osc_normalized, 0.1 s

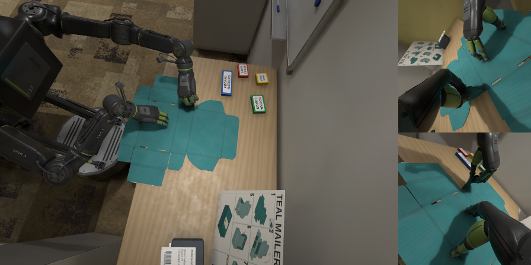R 531 9 818, -2 2 -100, 91 42 -1, 96, tips 15 -9 124, 21 103 125, 4 104 125, -12 103 122, -28 102 103. L 667 123 856, 25 1 -97, -11 99 -1, 0, tips 14 -42 124, 19 -54 125, 5 -55 126, -13 -49 122, -28 -51 109. Base. Camera 792 -352 1689, -5 37 -93, 97 22 4

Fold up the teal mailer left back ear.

[0.003, 0.000, -0.002, 0.000, 0.000, 0.000, -1.00, 0.000, 0.000, 0.000, 0.000, 0.000, 0.000, 0.000, 0.000, 0.000, 0.000, 0.000, 0.000, 0.000, 0.000, 0.000, -0.036, -0.002, 0.015, -0.001, -0.022, 0.000, 1.00, 0.000, 0.000, 0.000, 0.000, 0.000, 0.000, 0.000, 0.000, 0.000, 0.000, 0.000, 0.000, 0.000, 0.000, 0.000, 0.000, 0.000, 0.000]
